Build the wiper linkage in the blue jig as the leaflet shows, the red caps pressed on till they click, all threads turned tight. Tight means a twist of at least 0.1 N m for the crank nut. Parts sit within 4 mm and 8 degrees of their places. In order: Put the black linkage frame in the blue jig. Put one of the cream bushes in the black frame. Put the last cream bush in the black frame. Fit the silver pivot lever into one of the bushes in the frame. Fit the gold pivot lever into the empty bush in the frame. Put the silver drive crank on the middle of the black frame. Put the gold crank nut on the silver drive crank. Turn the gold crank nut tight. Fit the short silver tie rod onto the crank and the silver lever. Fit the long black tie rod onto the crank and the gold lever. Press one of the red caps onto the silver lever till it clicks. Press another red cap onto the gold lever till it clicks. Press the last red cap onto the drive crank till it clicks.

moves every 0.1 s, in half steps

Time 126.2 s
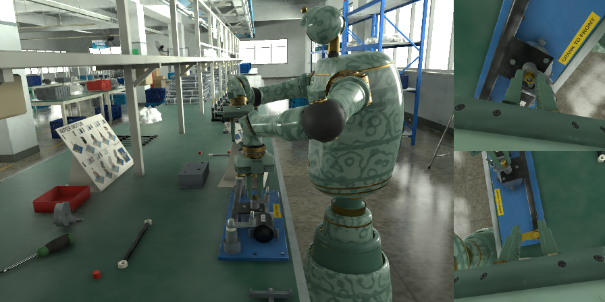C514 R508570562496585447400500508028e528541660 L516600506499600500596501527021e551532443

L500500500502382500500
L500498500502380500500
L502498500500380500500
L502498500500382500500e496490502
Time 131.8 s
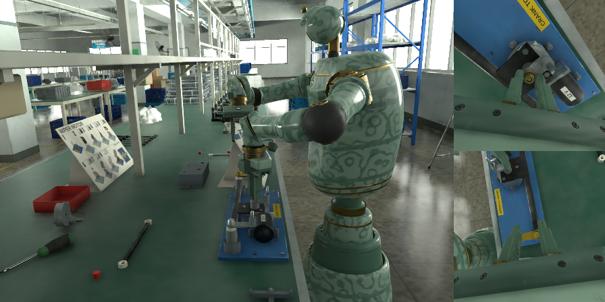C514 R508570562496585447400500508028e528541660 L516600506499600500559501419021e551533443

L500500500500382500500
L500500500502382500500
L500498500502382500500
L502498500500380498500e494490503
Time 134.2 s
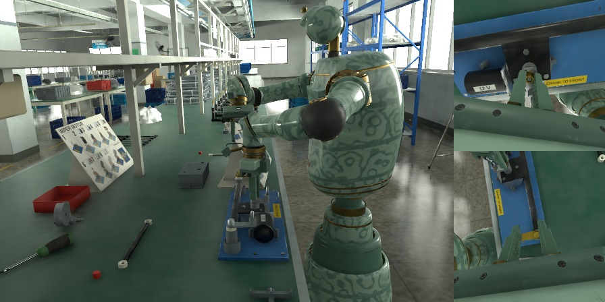C514 R508570562496585447400500508028e528541660 L516600505499600501554500584012e551531443

L500498500500620500500
L500498500498620500500
L500498500498618502500e498498500
L500498500500618502500
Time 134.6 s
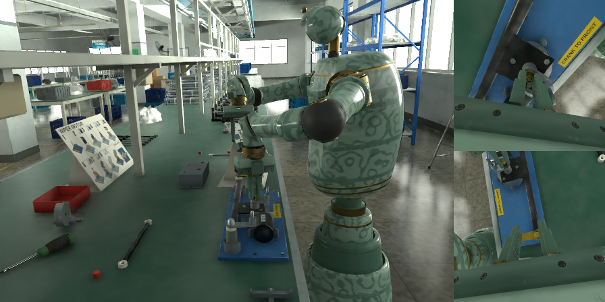C514 R508570562496585447400500508028e528541660 L516600505499600501599501513012e551532443

L500498500500618502500
L500498500500618502500
L500498500500618500500
L500498500500620500500
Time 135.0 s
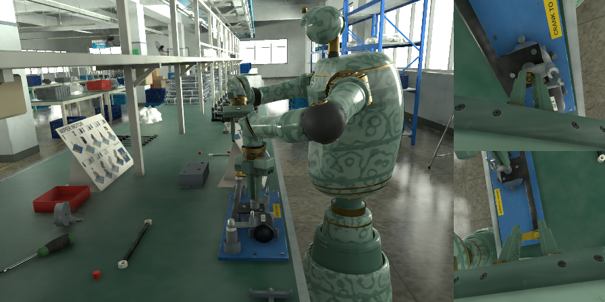C514 R508570562496585447400500508028e528541660 L516600505500600501573501432012e551533443

L500498500500618502500
L500498500500618502500
L500498500500618502500
L500498500500620502500e500498502
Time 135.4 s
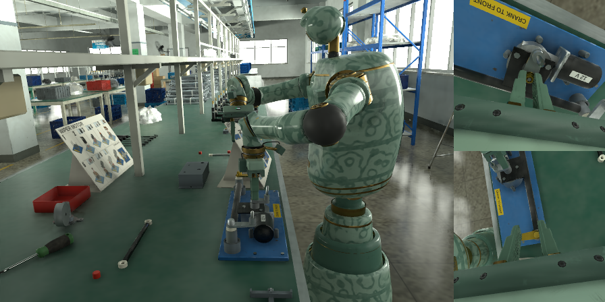C514 R508570562496585447400500508028e528541660 L516600505499600501495501400012e552534443

L500498500500618502500
L500498500500618502500
L502498500500620500500
L502498500498620500500
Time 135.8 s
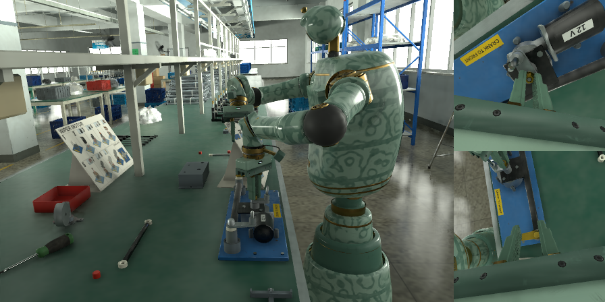C514 R507570562496585447400500508028e528541660 L516600506499600501420500439012e552535443

L500498500500618502500
L500498500500592500500
L500498500500546500500
hold
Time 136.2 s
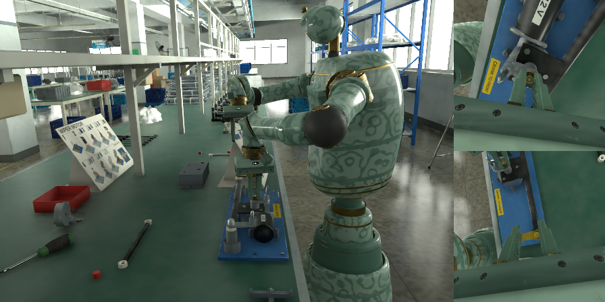C514 R508570562496585447400500508028e528541660 L516600506499600501401499488012e552536443

hold
L500498500500500500510
L500498500500500500509
hold
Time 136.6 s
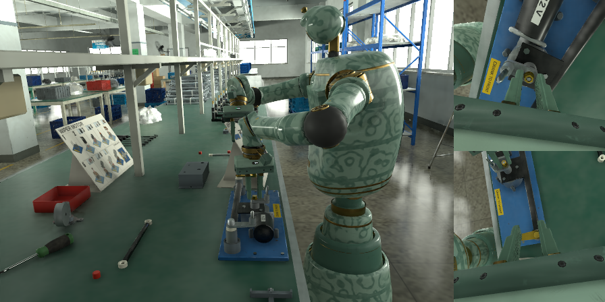C514 R508570562496585447400500508028e528541660 L516600505499600501401499488021e552535443

hold
L502500500500492500500
L502500500500452500500
L502500500500408500500
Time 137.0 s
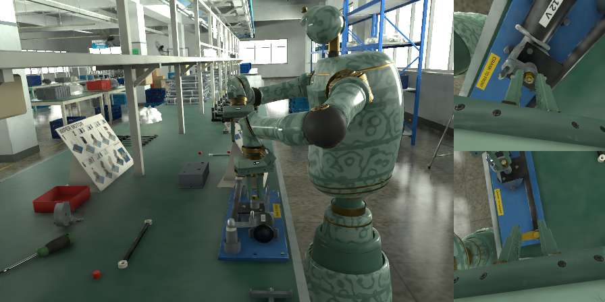C514 R508570562496585447400500508028e528541660 L516600506499600501406500465021e552535443

L502498500500386500500e496490502
L502498500500382500500
L500498500500380500500
L500500500500380500500
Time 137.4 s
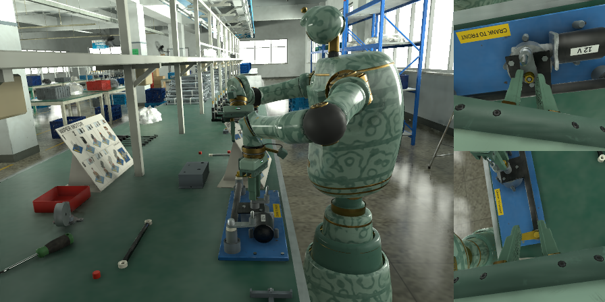C514 R508570562496585447400500508028e528541660 L516600505499600501466500406021e552534443

L500500500500380500500
L502500500500382500500
L502498500500382500500
L500498500500382500500
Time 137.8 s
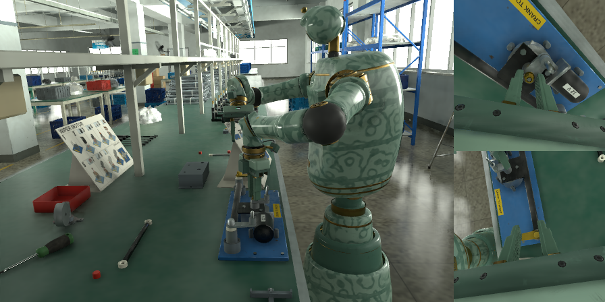C514 R508570562496585447400500508028e528541660 L516600505499600501550501414021e551534443

L500498500500382500500
L502500502500382500500e496490500
L502500502500380500500
L500498500500380500500
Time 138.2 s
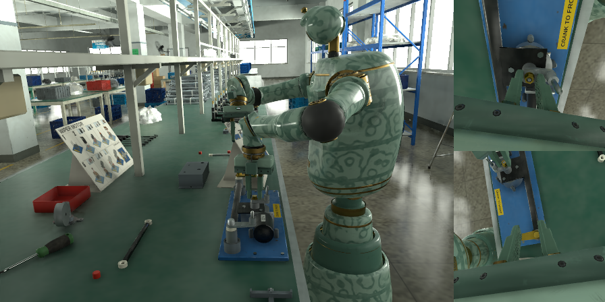C514 R508570562496585447400500508028e528541660 L516600506499600500599501483021e551532443

L500498500502382500500
L502500500502382500500
L502500500500382500500
L500498500500382500500
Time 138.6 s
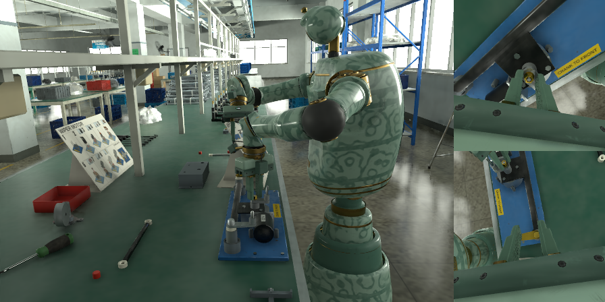C514 R508570562496585447400500508028e528541660 L516600506499600500577501564021e551532443

L500498500500382500500
L502500500502380500500
L502500500502380500500
L500498500500382500500e496492502
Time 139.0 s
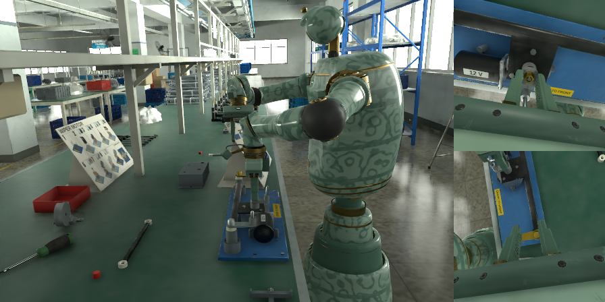C514 R508570562496585447400500508028e528541660 L517600506499600501500499600021e551531443

L500498500500382498500
L500500500502388500479
L502500500500428500500
L502498500500474500500
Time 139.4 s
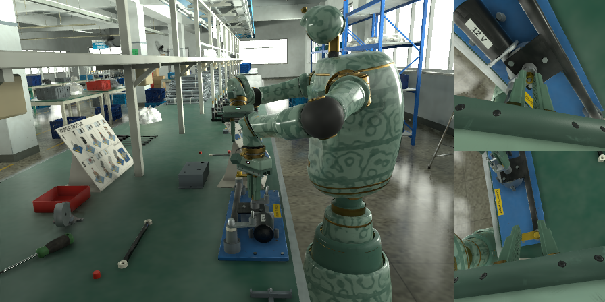C514 R508570562496585447400500508028e528541660 L516600505499600500440499580012e550530443

hold
L502498502500508500500
L502498502500550500500
L502498502500594500500
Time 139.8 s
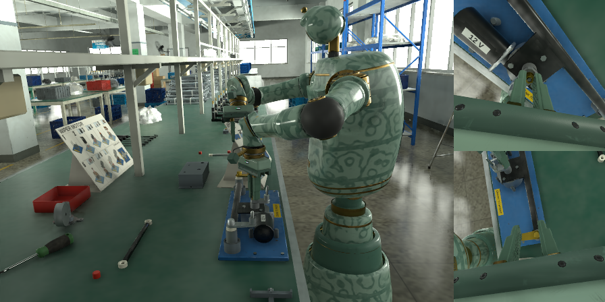C514 R508570562496585447400500508028e528541660 L516600505499600500460499592012e550531443

L502498500500614500500
L502500500500620500500
L502500500500620500500e500498500
L502500500500618500500
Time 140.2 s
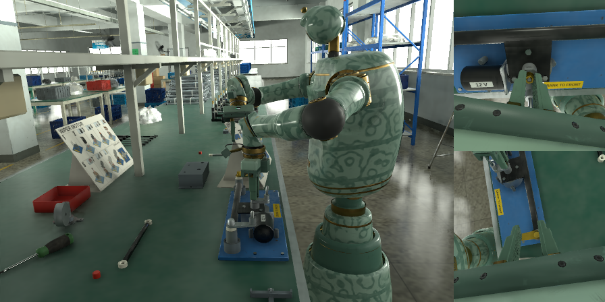C514 R508570562496585447400500508028e528541660 L516600506499600501544500590012e551531443

L502498500498618500500
L502498500498618500500
L502498500500618500500
L502498500500620500500
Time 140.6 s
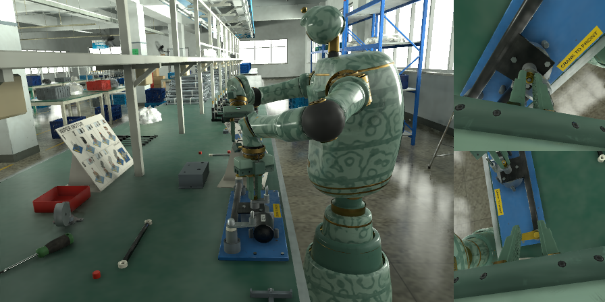C514 R508570562496585447400500508028e528541660 L516601506499600501597501524012e551532443

L502498500500620502500
L500498500500620502500
L500498500500618500500
L500498500500618500500e498498502
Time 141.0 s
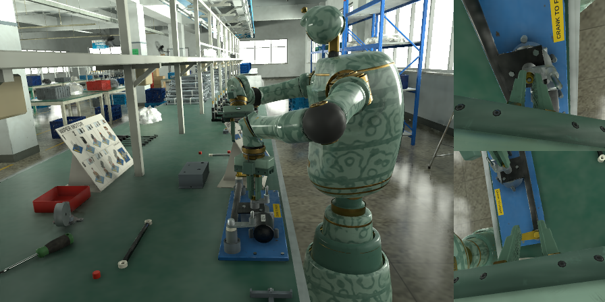C514 R508570562496585447400500508028e528541660 L516601506499600501580501441012e551533443

L500500500500618502500
L500500500500618502500
L500500500500618502500
L500500500500618502500
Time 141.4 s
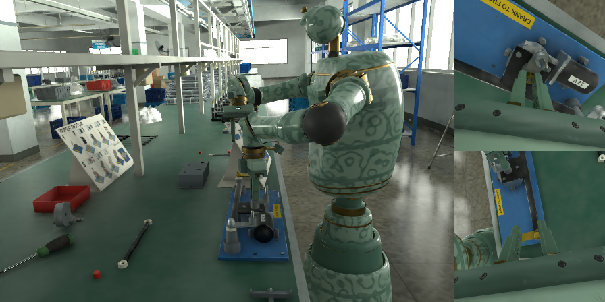C514 R508570562496585447400500508028e528541660 L517601506499600501507501400012e551534443

L500500500500618502500
L500500500500620502500
L500500500500620500500
L500500502498620500500
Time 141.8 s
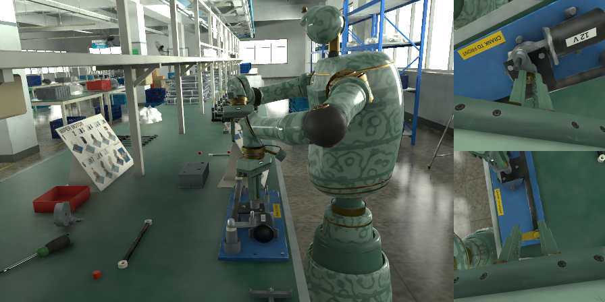C514 R508570562496585447400500508028e528541660 L516601505499600501428500431012e552535442

L500500502500620502500e498498502
L500498502500612502500
L500498502500570500500
L500498502500526500500
